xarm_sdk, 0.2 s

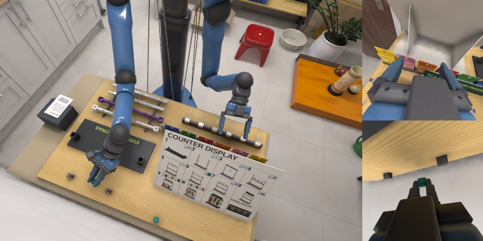R 799 -132 926, 74 -34 -58, 41 91 -1, 21. L 516 380 1017, 86 0 -50, 0 -100 0, 94. Base. Camera 909 195 1763, -48 -4 -88, -19 98 5
right.set_servo_cartesian([798.6, -132.5, 926.3, -179.2, 54.9, 156.5])
right.set_gripper_position(187)
left.set_servo_cartesian([516.2, 379.8, 1016.7, -180.0, -59.7, 0.1])
left.set_gripper_position(850)
base.move(0.0, 0.0, 0.0)

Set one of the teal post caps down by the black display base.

right.set_servo_cartesian([762.3, -112.0, 945.8, -175.8, 55.4, 158.3])
right.set_gripper_position(0)
left.set_servo_cartesian([516.1, 380.0, 1016.7, -180.0, -59.7, 0.1])
base.move(-0.1, -0.2, 0.0)
